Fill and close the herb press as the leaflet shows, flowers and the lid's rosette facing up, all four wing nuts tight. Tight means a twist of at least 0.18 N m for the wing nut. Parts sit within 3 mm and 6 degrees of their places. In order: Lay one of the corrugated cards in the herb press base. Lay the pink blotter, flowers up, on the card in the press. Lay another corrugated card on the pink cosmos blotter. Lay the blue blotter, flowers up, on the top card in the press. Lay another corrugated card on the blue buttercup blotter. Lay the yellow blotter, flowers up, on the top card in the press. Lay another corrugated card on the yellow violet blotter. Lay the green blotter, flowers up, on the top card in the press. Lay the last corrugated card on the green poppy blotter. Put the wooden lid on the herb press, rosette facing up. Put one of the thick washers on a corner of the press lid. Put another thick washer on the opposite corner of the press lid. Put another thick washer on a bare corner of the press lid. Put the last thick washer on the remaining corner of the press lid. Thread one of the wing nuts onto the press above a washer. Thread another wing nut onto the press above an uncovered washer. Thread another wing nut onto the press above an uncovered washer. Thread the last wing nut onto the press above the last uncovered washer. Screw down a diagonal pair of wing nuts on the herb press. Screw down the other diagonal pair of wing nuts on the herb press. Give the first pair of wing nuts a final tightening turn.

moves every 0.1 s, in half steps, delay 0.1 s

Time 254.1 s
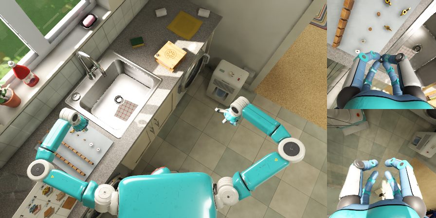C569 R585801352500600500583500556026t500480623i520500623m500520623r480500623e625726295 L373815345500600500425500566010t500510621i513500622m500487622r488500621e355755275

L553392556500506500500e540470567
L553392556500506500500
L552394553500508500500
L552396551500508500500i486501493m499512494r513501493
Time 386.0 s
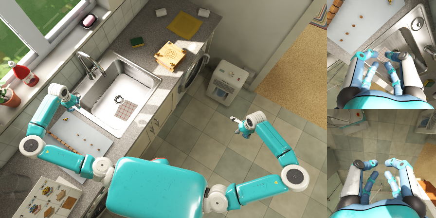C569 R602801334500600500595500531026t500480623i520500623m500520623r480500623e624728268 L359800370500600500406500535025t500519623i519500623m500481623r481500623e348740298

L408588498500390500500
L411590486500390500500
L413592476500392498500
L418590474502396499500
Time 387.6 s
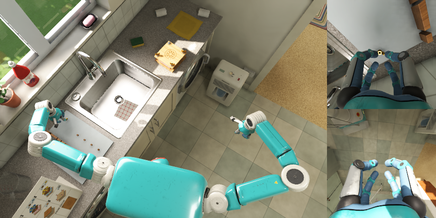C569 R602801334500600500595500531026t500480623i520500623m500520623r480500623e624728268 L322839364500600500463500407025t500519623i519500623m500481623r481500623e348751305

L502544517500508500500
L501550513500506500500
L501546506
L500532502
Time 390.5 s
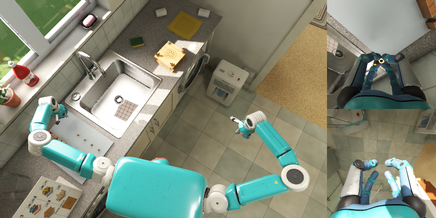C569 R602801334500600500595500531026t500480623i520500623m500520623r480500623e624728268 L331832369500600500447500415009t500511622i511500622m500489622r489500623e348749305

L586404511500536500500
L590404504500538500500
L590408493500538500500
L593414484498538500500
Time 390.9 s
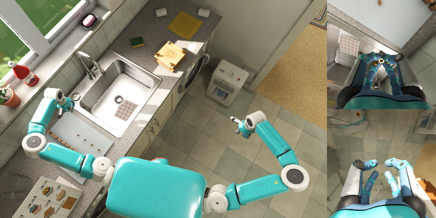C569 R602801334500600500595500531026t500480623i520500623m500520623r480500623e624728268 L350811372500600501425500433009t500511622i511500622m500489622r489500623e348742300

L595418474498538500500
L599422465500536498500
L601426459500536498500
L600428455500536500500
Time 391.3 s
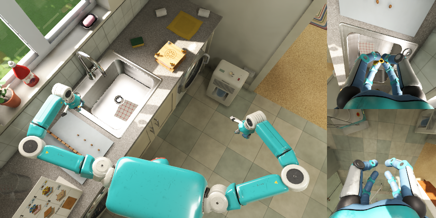C569 R602801334500600500595500531026t500480623i520500623m500520623r480500623e624728268 L371793367500600500410500457009t500511622i511500622m500489622r489500623e348739297

L600428455498536500500
L595432458498536500500
L590436460500534500500
L569448470500526500500e514488528
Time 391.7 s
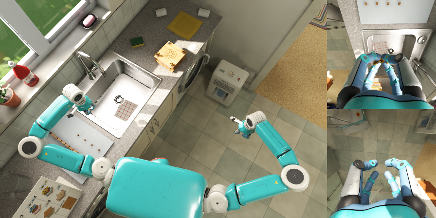C569 R602801334500600500595500531026t500480623i520500623m500520623r480500623e624728268 L392778357500600500401500483009t500511622i511500622m500489622r489500623e350737300

L547464479499518498500
L524480487
L505494495500502500500
L498498500500500500500
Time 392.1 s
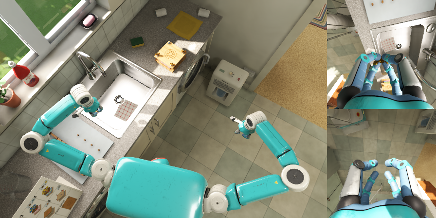C569 R602801334500600500595500531026t500480623i520500623m500520623r480500623e624728268 L404770353500600500400500497009t500511622i511500622m500489622r489500623e352735305

hold
B501500499
B507500491
B519500477
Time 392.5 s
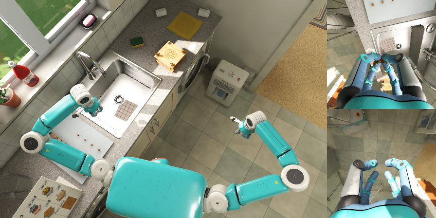C569 R602801334500600500595500531026t500480623i520500623m500520623r480500623e624728268 L404770353500600500400500498009t500511622i511500622m500489622r489500623e352735305

L502500507 B532499459
R506502508 L508500512 B544498443
R506502503 B552498433
B556496426
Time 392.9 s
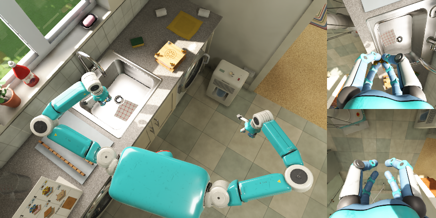C569 R613801336500600500598500522026t500480623i520500623m500520623r480500623e628728268 L417770372500600500400500507009t500511622i511500622m500489622r489500623e361735329

L500498500 B556495428
B554493438
B548492452
L500498498 B537491470
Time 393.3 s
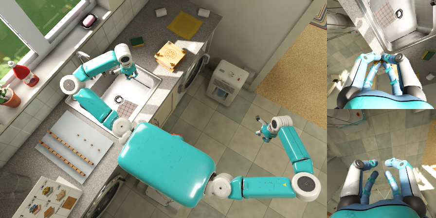C569 R633801329500600500600500499026t500480623i520500623m500520623r480500623e633728259 L451770409500600500404500529009t500511622i511500622m500489622r489500623e387735380

B524490494
R493494495 L488494490 B512488512
B510488518
B521489510
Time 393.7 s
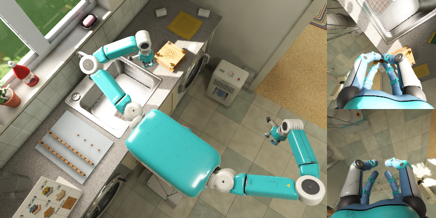C569 R642801326499600499599501490026t500480623i520500623m500520623r480500623e635728257 L469770424500600499408500538009t500511622i511500622m500489622r489500623e401735400

B535489510
B546491518
B554493520
L498500502 B556494520
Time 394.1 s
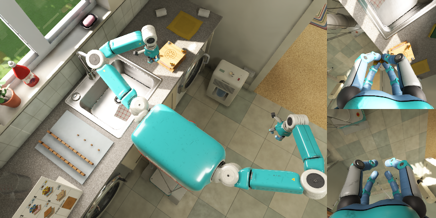C569 R651801335500600500599500488026t500480623i520500623m500520623r480500623e643728266 L478770435500600500408500539009t500511622i511500622m500489622r489500623e411735413

R495494495 L495496493 B555494520
B550495520
B541496520
B527496520
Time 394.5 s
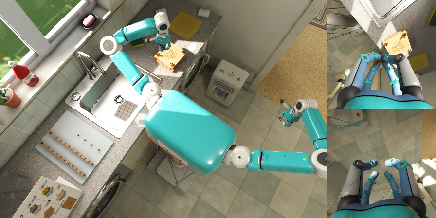C569 R665801354500600500599500488026t500480623i520500623m500520623r480500623e657728284 L493770454500600500408500540009t500511622i511500622m500489622r489500623e426735432

hold
hold
R494494491
L502498500
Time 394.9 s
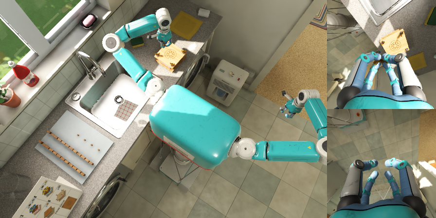C569 R668801364500600500600500492026t500480623i520500623m500520623r480500623e663728294 L492770457500600500407500536009t500511622i511500622m500489622r489500623e426735433

hold
hold
hold
hold
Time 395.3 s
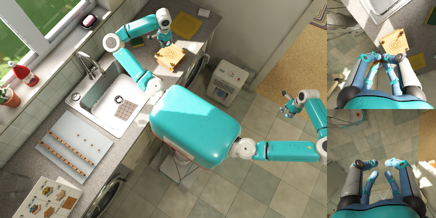C569 R669801364500600500600500492026t500480623i520500623m500520623r480500623e663728294 L493770458500600500407500536009t500511622i511500622m500489622r489500623e427735433

hold
hold
L501506518500494500500 B500500500
L502514538500486500500
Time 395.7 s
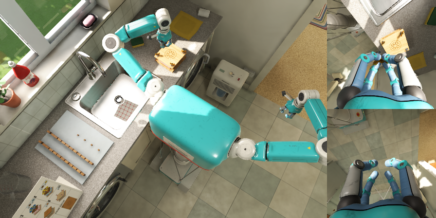C569 R669801364500600500600500492026t500480623i520500623m500520623r480500623e663728294 L493770458500600500407500536009t500511622i511500622m500489622r489500623e427735433

L504526564500478500500
L505538586500470500500
L507552598500464500500
L508560600500462500500
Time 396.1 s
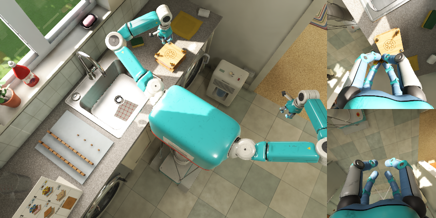C569 R668801364500600500600500492026t500480623i520500623m500520623r480500623e663728294 L494776471500600500402500521009t500511622i511500622m500489622r489500623e431737438

L506570592502462500500
L505578584502462500500
L506586578502462500500
L506592574500462500500
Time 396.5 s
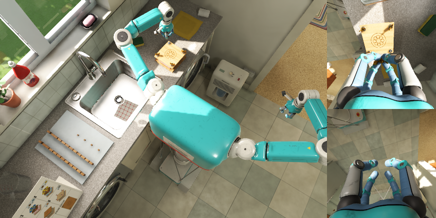C569 R668801364500600500600500492026t500480623i520500623m500520623r480500623e663728294 L495789489500600500400500496009t500511622i511500622m500489622r489500623e439743446

L505594568500462500500
L504594564502464500500e545536527
L505594556502470500500e544540523
L503586544502476500500
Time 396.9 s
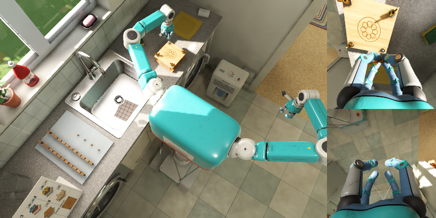C569 R668801364500600500600500492026t500480623i520500623m500520623r480500623e663728294 L496813507500600499406499465009t500511622i511500622m500489622r489500623e448752453

L500570526502484500500
L500548510
L500524500
hold
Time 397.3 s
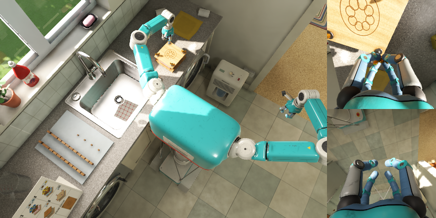C569 R668801364500600500600500492026t500480623i520500623m500520623r480500623e663728294 L497829514500600500411499454009t500511622i511500622m500489622r489500623e455760456

hold
hold
Li480499488m499522486
hold
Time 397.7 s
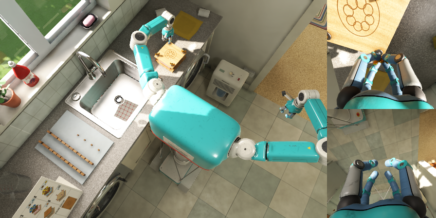C569 R668801364500600500600500492026t500480623i520500623m500520623r480500623e663728294 L497830514500600500411500454009t500511622i511500622m500489622r489500623e455760456

hold
L500498498
L502502498
L502506500
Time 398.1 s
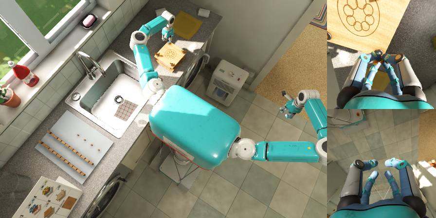C569 R668801364500600500600500492026t500480623i520500623m500520623r480500623e663728294 L497830513500600500411500454009t500511622i511500622m500489622r489500623e455760456

L502506500
L504506499
L504506497
L504504497
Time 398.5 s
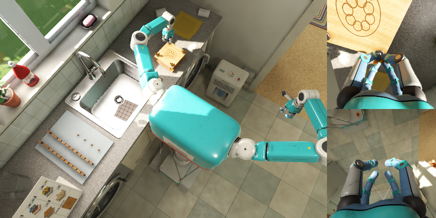C569 R668801364500600500600500492026t500480623i520500623m500520623r480500623e663728294 L498832514500600500411500454009t500511622i511500622m500489622r489500623e456761457

L504504497
L502506500
L500508500
L500506498
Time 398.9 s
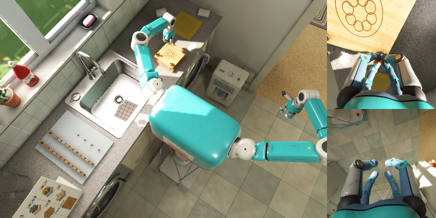C569 R668801364500600500600500492026t500480623i520500623m500520623r480500623e663728294 L499834514500600500411500454009t500511622i511500622m500489622r489500623e456762457

L500504498
L500502498
L498502498
L498502498
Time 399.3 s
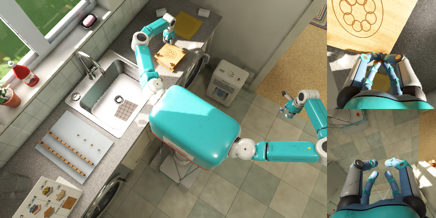C569 R668801364500600500600500492026t500480623i520500623m500520623r480500623e663728294 L499835513500600500411500454009t500511622i511500622m500489622r489500623e457763457

L500502498
L500504498
L498506498
L500496498
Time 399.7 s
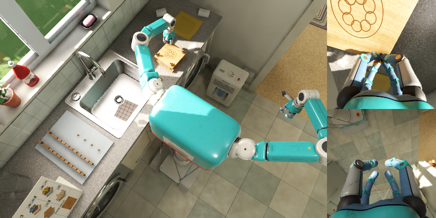C569 R668801364500600500600500492026t500480623i520500623m500520623r480500623e663728294 L499836514500600500411500454008t500511622i511500622m500489622r489500623e457763457

hold
hold
hold
hold
